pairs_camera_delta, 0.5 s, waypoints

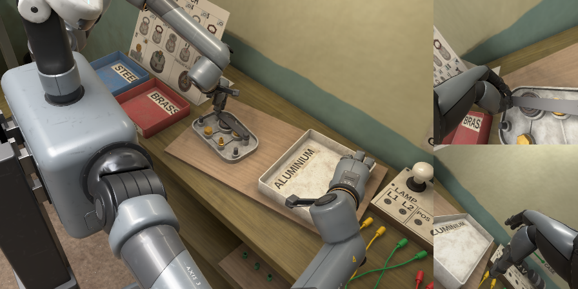R 293 87 1000, 29 29 91, 38 -91 17, 96, tips 17 -13 122, 29 106 123, 6 107 125, -18 107 121. L 7 -115 1362, -2 69 72, -28 69 -67, 8, tips 16 -33 124, 24 -56 126, 6 -58 124, -14 -42 56. Camera 969, 2 -70 -72

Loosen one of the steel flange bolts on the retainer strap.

R: position x=+0 y=+0 z=+0 thumb thumb_x=+0 thumb_y=+0 thumb_z=+0 index index_x=+0 index_y=+0 index_z=+0 middle middle_x=+0 middle_y=+0 middle_z=+0 ring ring_x=+0 ring_y=+0 ring_z=+0 | L: position x=-1 y=-3 z=+1 rotation rx=+1.5 ry=-42.1 rz=-43.6 grip=-8 thumb thumb_x=+3 thumb_y=-17 thumb_z=-5 index index_x=-1 index_y=+9 index_z=-3 middle middle_x=+0 middle_y=+7 middle_z=-3 ring ring_x=+0 ring_y=+0 ring_z=+0
